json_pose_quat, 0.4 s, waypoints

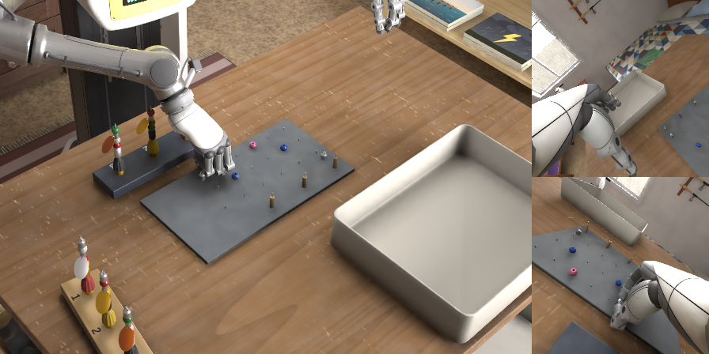R 620 -145 15, 1 7 -100, 98 22 2, 1, tips 18 38 122, 19 63 123, 7 47 78, -11 44 69. L 678 135 323, 0 0 -100, -100 0 0, 104, tips 9 10 133, 25 -112 135, 6 -113 135, -11 -113 131. Camera 1686 -809 1203, -58 43 -69, 56 83 5
{"right": {"position": [0.620, -0.145, 0.015], "rotation": [0.020, -0.624, -0.781, -0.030], "gripper": 0.001, "thumb": [0.018, 0.038, 0.122], "index": [0.019, 0.063, 0.123], "middle": [0.007, 0.047, 0.078], "ring": [-0.011, 0.044, 0.069]}, "left": {"position": [0.678, 0.135, 0.323], "rotation": [0.001, 0.707, -0.707, -0.001], "gripper": 0.104, "thumb": [0.009, 0.010, 0.133], "index": [0.025, -0.112, 0.135], "middle": [0.006, -0.113, 0.135], "ring": [-0.011, -0.113, 0.131]}}

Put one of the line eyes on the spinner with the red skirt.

{"right": {"position": [0.619, -0.145, 0.077], "gripper": 0.000, "thumb": [0.018, 0.042, 0.121], "index": [0.020, 0.060, 0.122], "middle": [0.007, 0.047, 0.075], "ring": [-0.011, 0.044, 0.067]}, "left": {"rotation": [0.000, 0.707, -0.707, -0.001]}}
